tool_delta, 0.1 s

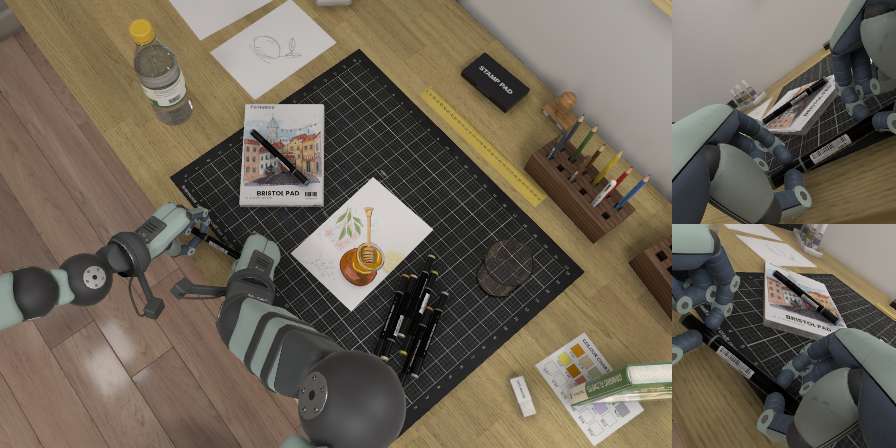R -143 937 327, -35 90 24, 44 -7 90, 2, tips 14 28 90, 16 47 92, 6 38 53, -8 35 48. L -205 924 363, 42 88 23, -44 42 -80, 2, tips 14 -27 91, 15 -47 92, 5 -38 53, -9 -36 47. Camera 945, 0 93 38, 100 0 0

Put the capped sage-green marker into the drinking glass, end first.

R500500500500500500498t502512494i502488493m500500500r500500500 L501499501500500500501t500501500i501500500m500500501r500500500
